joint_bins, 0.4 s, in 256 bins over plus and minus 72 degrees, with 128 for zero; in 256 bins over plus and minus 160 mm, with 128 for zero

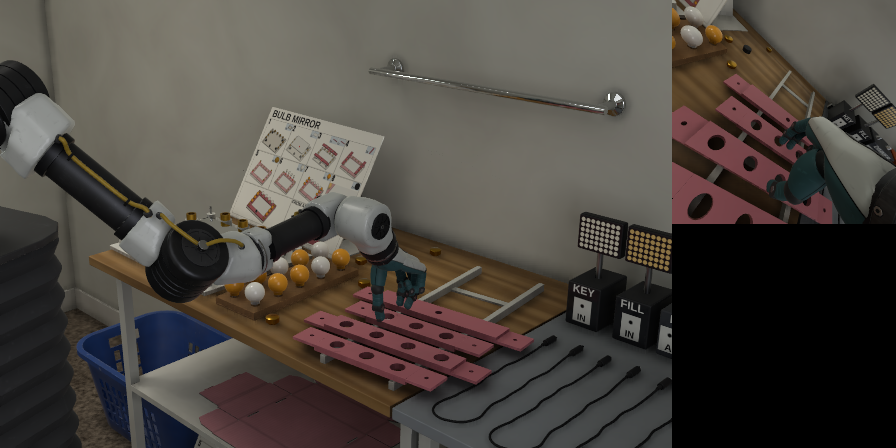R joints 16 44 74 43 -57 -2, 496 -554 89, 0 0 -100, 99 -16 0, 56, tips 15 11 124, 24 82 125, 6 82 125, -10 40 66, -21 39 60. Torso joints 399. Base. Camera -852 -1204 779, 82 46 -34, 49 -87 -1

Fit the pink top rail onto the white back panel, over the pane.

127 124 119 128 135 123 150 128 128 128 128 128 128 128 128 128 128 128 128 128 128 128 128 128 128 128
